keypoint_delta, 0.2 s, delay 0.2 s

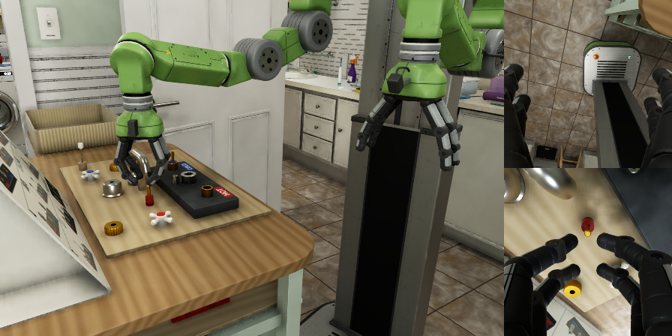R -231 320 833, 0 100 0, 100 0 -6, 19, tips 18 -17 147, 18 17 147, -18 17 146, -18 -17 146. L 265 207 671, 0 100 0, -73 0 68, 126, tips 18 74 147, 18 -74 147, -18 -74 147, -18 74 147. Base. Camera 406, 0 34 94, 100 -1 0

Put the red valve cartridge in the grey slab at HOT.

R500538500496501501504501500i500500500m500500500r500500500 L500500500 B500500500
